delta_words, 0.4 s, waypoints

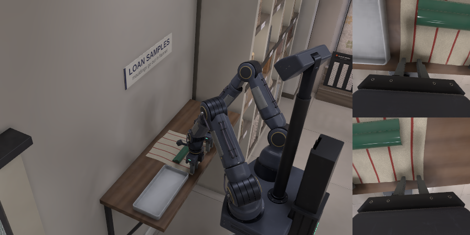R 206 1359 1558, 0 100 0, 49 0 87, 30. L 116 1359 1389, 0 100 0, 48 0 87, 30. Base. Camera 1373, 1 60 80, 100 -2 0

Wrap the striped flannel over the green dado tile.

R left 7 down 3 near 13 tipaway 0 close 10 L right 7 down 3 away 12 tipaway 0 close 18 B500500500
